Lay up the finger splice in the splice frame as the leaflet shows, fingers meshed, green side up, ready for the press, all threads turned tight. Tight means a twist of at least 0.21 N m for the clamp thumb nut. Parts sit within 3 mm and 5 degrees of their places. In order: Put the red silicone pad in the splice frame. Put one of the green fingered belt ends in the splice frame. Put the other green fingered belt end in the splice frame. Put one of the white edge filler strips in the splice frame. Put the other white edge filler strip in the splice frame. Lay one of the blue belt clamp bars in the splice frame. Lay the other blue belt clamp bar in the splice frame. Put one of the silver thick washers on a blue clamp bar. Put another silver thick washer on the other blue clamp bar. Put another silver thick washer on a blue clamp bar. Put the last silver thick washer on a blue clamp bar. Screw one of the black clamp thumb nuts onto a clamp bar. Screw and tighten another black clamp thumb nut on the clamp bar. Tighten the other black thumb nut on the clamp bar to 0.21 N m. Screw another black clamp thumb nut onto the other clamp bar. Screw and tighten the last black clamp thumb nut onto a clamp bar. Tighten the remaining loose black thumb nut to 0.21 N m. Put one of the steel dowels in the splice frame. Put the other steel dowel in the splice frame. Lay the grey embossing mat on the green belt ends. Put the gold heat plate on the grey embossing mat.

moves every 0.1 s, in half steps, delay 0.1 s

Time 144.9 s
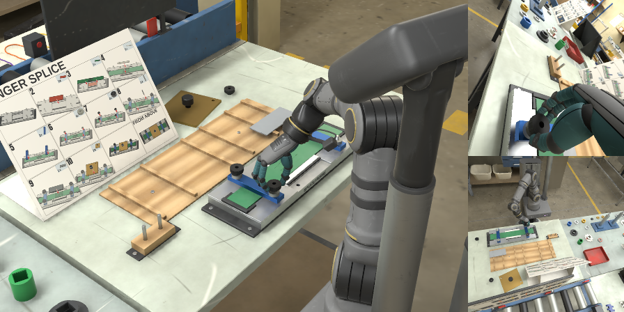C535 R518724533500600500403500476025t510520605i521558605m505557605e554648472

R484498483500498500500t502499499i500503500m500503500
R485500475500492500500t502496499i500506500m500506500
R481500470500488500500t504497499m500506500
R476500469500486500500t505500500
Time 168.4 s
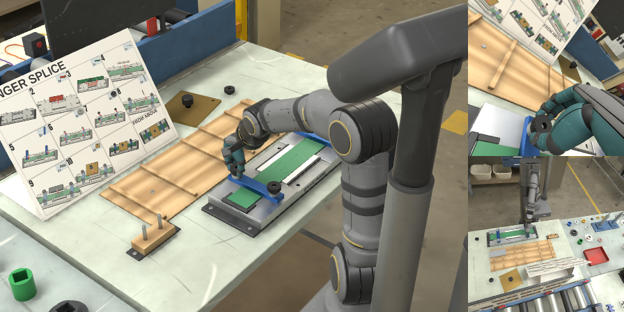C535 R497726549500600499462500592021t512522604i521553605m505557606e548646466

R504498500501540498500
R504500500501532498500
R504500500501530498500
R504498500501530498500t506516495i497489496m500487495
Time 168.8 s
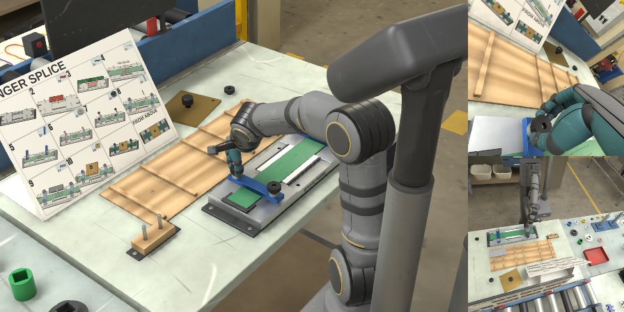C535 R497726549499600500483500599020t512522604i521553605m505557606e547646466

R504498500501530498500
R504498500500530500500
R504498500498528499500
R505498499498528499500
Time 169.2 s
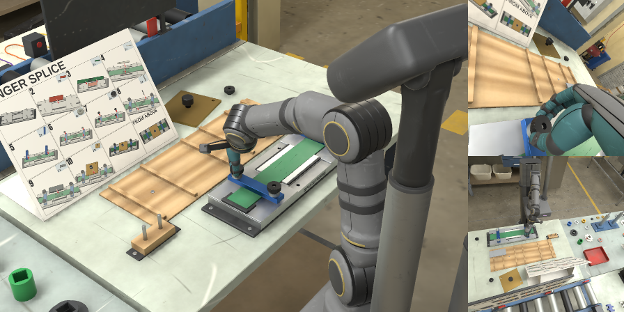C535 R497726550499600501500499600021t512522604i520553605m506557606e546647467

R505498499499528497500
R505498499499532497500
R504498498499546497500
R504498498500562500500t507516495
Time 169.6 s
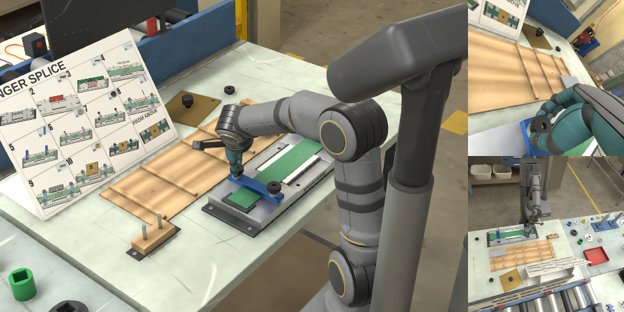C535 R497726550499600500517500599021t512522604i520553605m506557606e544648470

R504498498500576500500
R504498498500582500500e467522550
R504498498499584497500
R504498498499584497500
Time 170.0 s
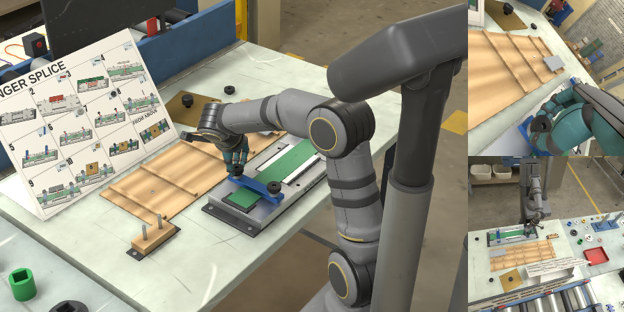C535 R497726550499600500550500587021t512522604i520553605m507557606e541649474

R503498495499584497500
R503498495498584499500
R503498495498584499500
R501498494498582499500
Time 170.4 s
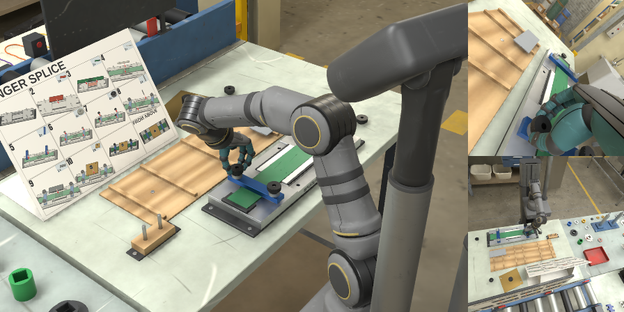C535 R497726550499600500585501552021t512522604i520553605m507556605e534656484

R501498494499568497500
R501498494499552497500
R500498493498540499500
R500498493498534499500
